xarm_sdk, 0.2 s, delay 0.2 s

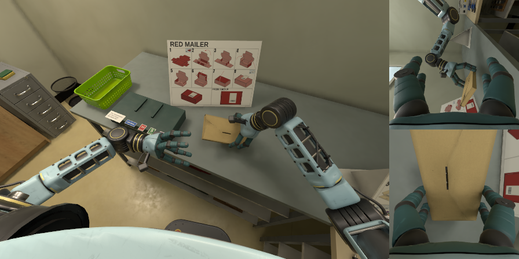R 501 -87 882, 28 31 -91, 95 6 32, 96, tips 19 -57 132, 19 55 132, -19 56 132, -19 -57 132. L 347 81 959, 0 -100 0, 0 0 -100, 112, tips 18 66 131, 19 -66 131, -19 -66 131, -19 66 131. Base. Head 10 54. Camera 124 14 1395, 57 10 -81, 18 -98 0
right.set_servo_cartesian([501.0, -86.9, 881.8, 160.8, -16.2, 99.0])
right.set_gripper_position(731)
right.move_thumb(19.0, -56.9, 131.8)
right.move_index(18.6, 55.5, 132.0)
right.move_middle(-18.6, 55.5, 132.2)
right.move_ring(-18.6, -57.0, 132.0)
left.set_servo_cartesian([346.5, 80.8, 959.0, -89.8, -0.2, -179.8])
left.set_gripper_position(850)
left.move_thumb(18.1, 66.4, 130.5)
left.move_index(18.6, -65.8, 131.0)
left.move_middle(-18.6, -66.4, 131.1)
left.move_ring(-18.6, 66.3, 131.1)
base.move(0.0, 0.0, 0.0)
head.move(10.3, 54.4)

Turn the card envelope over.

right.set_servo_cartesian([486.6, -73.0, 896.4, 146.7, -21.5, 115.1])
right.set_gripper_position(619)
right.move_thumb(19.0, -49.6, 133.1)
right.move_index(18.6, 42.6, 134.0)
right.move_middle(-18.6, 45.7, 133.9)
right.move_ring(-18.6, -45.9, 134.0)
left.set_servo_cartesian([346.5, 81.0, 959.0, -89.8, -0.2, -179.8])
left.move_thumb(18.2, 66.4, 130.6)
left.move_index(18.6, -66.1, 130.9)
left.move_middle(-18.6, -66.3, 131.1)
left.move_ring(-18.6, 66.4, 130.8)
base.move(0.1, 0.0, 0.0)
